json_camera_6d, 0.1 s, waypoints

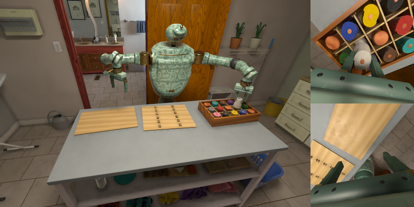R -254 -109 1027, -3 84 54, -85 -30 42, 110. L 630 -26 1087, -2 84 54, -83 -31 46, 39. Base. Camera 1492, 2 -85 -53
{"right": {"position": [-0.254, -0.109, 1.027], "rotation": [-0.520, 0.452, -0.725, -0.854, -0.301, 0.424], "gripper": 0.110}, "left": {"position": [0.630, -0.026, 1.087], "rotation": [-0.556, 0.436, -0.708, -0.831, -0.313, 0.460], "gripper": 0.039}, "base": [0.000, 0.000, 0.000]}

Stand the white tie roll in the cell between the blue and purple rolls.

{"right": {"position": [-0.254, -0.109, 1.027], "rotation": [-0.532, 0.451, -0.717, -0.847, -0.303, 0.437], "gripper": 0.110}, "left": {"position": [0.626, -0.006, 1.096], "rotation": [-0.552, 0.435, -0.711, -0.833, -0.308, 0.459], "gripper": 0.039}, "base": [-0.001, -0.001, -0.001]}
